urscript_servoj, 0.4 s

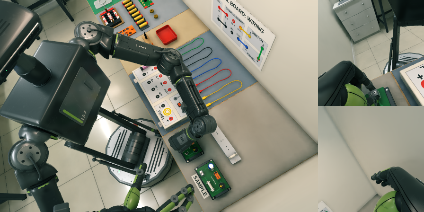R joints 46 44 -1 123 -105 74 -104, 466 -175 1277, 20 90 -39, 98 -16 13, 96, tips 15 -12 123, 21 106 124, 4 106 125, -13 107 122, -28 104 102. L joints 59 13 -75 68 98 -92 -76, 389 17 842, -18 18 -97, 68 73 1, 0, tips 15 -36 123, 17 -56 125, 7 -45 63, -10 -43 56, -22 -42 51. Torso joints 459. Camera 558 -191 1749, -30 34 -89, 94 29 -20
servoj([0.8014, 0.7751, -0.0142, 2.1505, -1.8380, 1.2925, -1.8186]) # right
rq_move(0) # right
set_thumb([0.015, -0.012, 0.123]) # right
set_index([0.021, 0.106, 0.124]) # right
set_middle([0.004, 0.106, 0.125]) # right
set_ring([-0.013, 0.107, 0.122]) # right
set_little([-0.028, 0.104, 0.102]) # right
servoj([1.0351, 0.2232, -1.3039, 1.1928, 1.7026, -1.6087, -1.3259]) # left
rq_move(255) # left
set_thumb([0.015, -0.036, 0.123]) # left
set_index([0.017, -0.056, 0.125]) # left
set_middle([0.007, -0.045, 0.063]) # left
set_ring([-0.010, -0.043, 0.056]) # left
set_little([-0.022, -0.042, 0.051]) # left
set_torso([0.459])

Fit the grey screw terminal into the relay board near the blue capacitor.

servoj([0.7999, 0.7773, -0.0104, 2.1571, -1.8367, 1.2936, -1.8148]) # right
servoj([1.0354, 0.2251, -1.3023, 1.2009, 1.7016, -1.6093, -1.3188]) # left
set_thumb([0.017, -0.047, 0.119]) # left
set_index([0.018, -0.044, 0.119]) # left
set_middle([0.006, -0.045, 0.063]) # left
set_little([-0.021, -0.042, 0.051]) # left
